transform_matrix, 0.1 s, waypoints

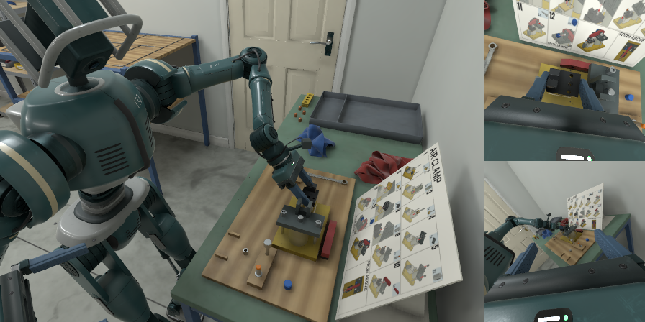R 293 -302 1149, 57 82 -7, 77 -57 -30, 110. L 525 206 967, 67 -1 -74, -2 -100 0, 58. Base. Camera 599 -424 1542, -33 73 -60, 92 39 -3
right matrix: 0.284 0.768 0.574 0.293 -0.118 -0.566 0.816 -0.302 0.952 -0.299 -0.070 1.149; gripper: 0.110
left matrix: 0.744 -0.020 0.667 0.525 -0.016 -1.000 -0.012 0.206 0.668 -0.002 -0.745 0.967; gripper: 0.058
base: 0.000 0.000 0.000

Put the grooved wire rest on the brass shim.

left matrix: 0.749 -0.017 0.663 0.524 -0.016 -1.000 -0.008 0.205 0.663 -0.004 -0.749 0.945; gripper: 0.048
base: -0.001 0.000 -0.001
